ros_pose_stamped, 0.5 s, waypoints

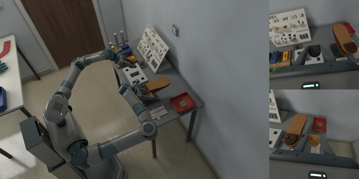R 690 -6 244, 69 -8 -72, -11 -99 0, 57. L 733 333 270, 68 -13 -72, -18 -98 0, 57. Base. Camera 228 -854 1586, 23 57 -79, 86 -50 -10
right_pose: {position: {x: 0.6897, y: -0.0063, z: 0.2438}, orientation: {x: 0.925, y: -0.051, z: 0.375, w: 0.022}}
right_gripper: {position: 0.0572}
left_pose: {position: {x: 0.7333, y: 0.3329, z: 0.2702}, orientation: {x: 0.925, y: -0.082, z: 0.370, w: 0.035}}
left_gripper: {position: 0.0570}
base: {forward: 0.0000, left: 0.0000, turn_left: 0.000}

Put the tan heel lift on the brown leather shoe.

right_pose: {position: {x: 0.7083, y: 0.1014, z: 0.2489}, orientation: {x: 0.925, y: -0.050, z: 0.376, w: 0.021}}
right_gripper: {position: 0.0471}
left_pose: {position: {x: 0.7334, y: 0.3333, z: 0.2704}, orientation: {x: 0.925, y: -0.083, z: 0.370, w: 0.035}}
left_gripper: {position: 0.0470}
base: {forward: 0.0003, left: 0.0002, turn_left: 0.000}
